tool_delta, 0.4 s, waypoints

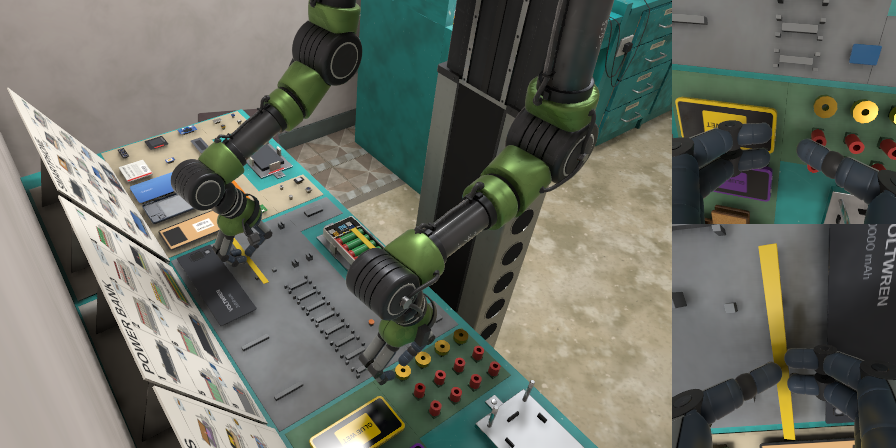R -178 847 835, 0 100 0, -83 0 -56, 3, tips 0 -10 130, 12 9 131, -12 9 130. L 106 788 526, -10 99 -7, 82 12 55, 20, tips 0 19 130, 12 -18 131, -12 -18 131. Base. Camera 1670, 1 67 74, 100 -2 0

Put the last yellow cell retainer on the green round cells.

R548438463500500501497t500502499i500498499m500498500 L500500500500500500501t500501501i500499500m500499500 B500500500
